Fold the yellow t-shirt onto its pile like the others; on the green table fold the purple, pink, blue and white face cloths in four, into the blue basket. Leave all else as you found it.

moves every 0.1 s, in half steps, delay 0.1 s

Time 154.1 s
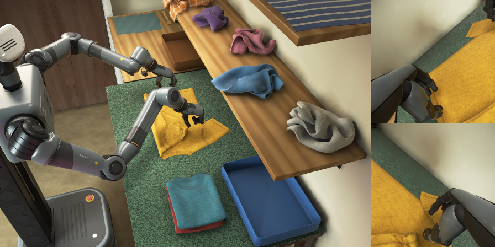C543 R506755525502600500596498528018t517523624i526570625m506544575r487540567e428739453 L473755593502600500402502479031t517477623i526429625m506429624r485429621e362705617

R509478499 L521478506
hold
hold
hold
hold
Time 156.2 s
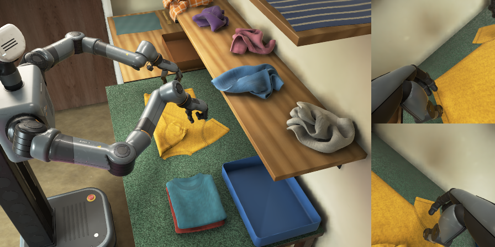C543 R511749526503600501596497528018t517523624i526570625m506544575r487540567e445711438 L480749595503600500402503479031t517477623i526429625m506429624r485429621e369705617

B534500500
B521500500
hold
hold
hold
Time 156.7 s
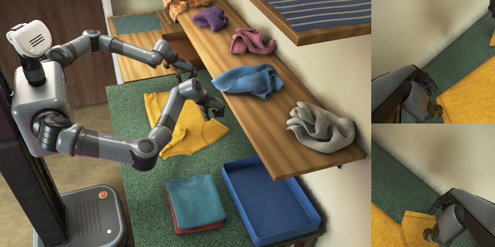C543 R527751531502600501596498528018t517523624i526570625m506544575r487540567e459711442 L496751600501600500402501479031t517477623i526429625m506429624r485429621e383704621

hold
hold
hold
hold
hold
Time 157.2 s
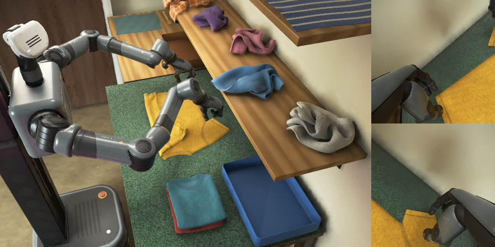C543 R526751530502600501596498528018t517523624i526570625m506544575r487540567e458711442 L495751600502600500402502479031t517477623i526429625m506429624r485429621e382705621

hold
hold
Lt499501501i500498501m500501500
Lt499509502i501490502m500508496r500505497
Lt499521502i502479502m500523478r502522485
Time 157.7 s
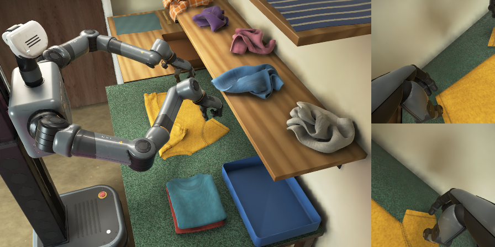C543 R525750530502600501596497528018t517523624i526570625m506544575r487540567e458711442 L495750600502600500402502479032t517477623i526429625m506429624r485429621e382705621

Lt500530499i502474500m500524463r502528468
Lt501527497i503476497m500515462r501524455
Lm500505476r500510462
Lm500502490
Lm500501494
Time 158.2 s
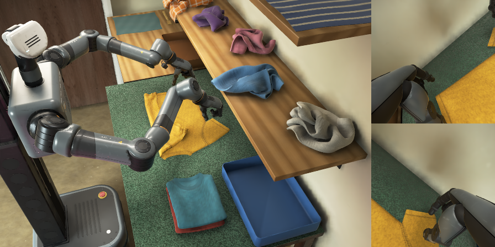C543 R525750530503600501596497528018t517523624i526570625m506544575r487540567e458711442 L495750600502600500402502479068t517510623i529397625m506455582r487460575e382705621

Lm500500495r500500497
Lr500500499
Lm500500499
hold
R503500499t500498500i500501500 L500500500t500488502i500505501
R505504498500502500500 L502504501500498500500t500483502i499511501
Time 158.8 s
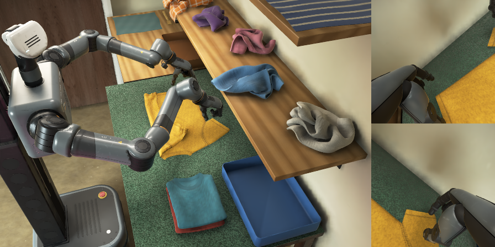C543 R525750530503600501596497528018t517523624i526570625m506544575r487540567e458711442 L495750600502600500402502479070t517512622i529395624m506456575r487460567e382705621

R510508497500504500500 L504508502t500484501i499511501
R515510495500506500500 L507510503500496500500t500489500i499512500
R518512492500508500500 L507512503500496500500t500489500i499511500
R518512492500508500500 L508512501500496500500t500486500i499511500
R518514492500508500500 L507512503500496500500t500485500i499511500
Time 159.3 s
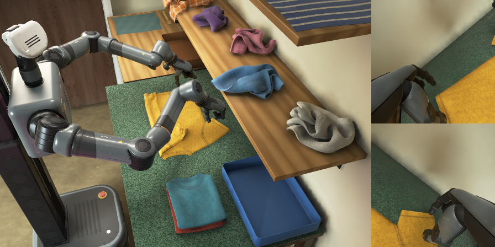C543 R529753529502600501597498523020t517521624i526571625m506544575r487540567e458712443 L496753600502600500403502476038t517490624i527414625m506456575r487460567e384706620

R518514492500508500500 L507512505500494500500i499511500
R518512492500508500500 L507514503i499511500
R518512492501508498500 L507514503500496500500t500496499i499508499m500500499r500500499
R518512492501508498500 L507512503503494499500t500503500i500502500m500500499r500500499
R517514494500508500500 L507510503t500499499i500504499
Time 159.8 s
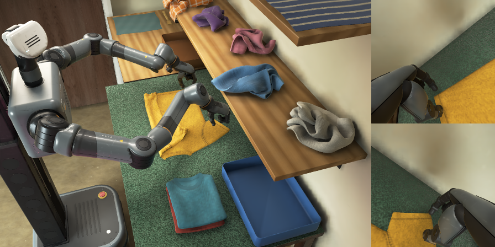C543 R534757527503600501599497515020t517521624i526571625m506544575r487540567e458713446 L498756602502600501404502472017t517476623i526429625m506456575r487460566e386708619

R517510496500506500500 L507510503500496500500t501488497i499515496m500500498r500500498
R513508495500506500500 L506508502t500499500i500501500m500500501r500500501
R508506497 L502504501t500496500i500504500m500501500r500499500
Lt499506502i501492502m500500501r500500501
L500500500
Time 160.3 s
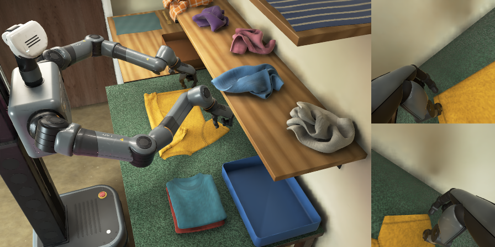C543 R537759525502600501599498511020t517521624i526571625m506544575r487540567e458713449 L500759602502600501405502470011t517473623i525435624m506456574r487459566e387709618

Lm500500501
hold
R499502497 L500502500
R499506497 L500506500
R502512496 L498512499
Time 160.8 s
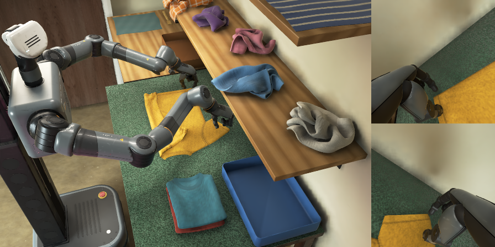C543 R537760525502600501599498510020t517521624i526571625m506544575r487540567e458714448 L500759602502600501405503470017t517477624i526431625m506457575r487460566e387710618

R502516496 L498516499
R500516494 L499518502
R500516494 L499516502
R500516494 L500514500
R500514496 L500512500
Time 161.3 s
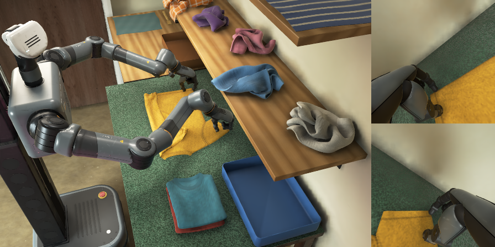C543 R538764524502600500599498511020t517521624i526571625m506544575r487540567e458715448 L500763602502600501405502470017t517477624i526431625m506457575r487460566e387711617

R501508498 L500508500
hold
L500506500
Rt499500500
hold
R498502499t499506500i499495500 Lt500493500i499504500
R496502498 L496506500
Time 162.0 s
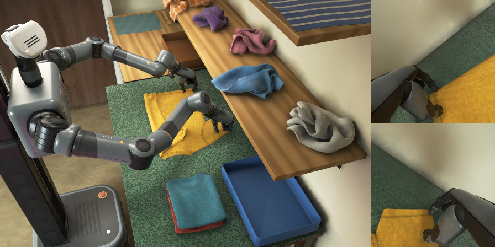C543 R537765524502600501599498511019t517521624i526571625m506544575r487540567e457716448 L500764602502600501405503470017t517477624i526431625m506457575r487460566e387712617

R496504498i500495500 L494506500i499504500
R496504498t500505500i499495500 L496506500t501493499i500505500
R496504500t500505500i500495500 L496506500t500493499
R496504500t500505500i500494500 L496506500i499505500
R494504498t500506500i500494500 L496506498i499505500
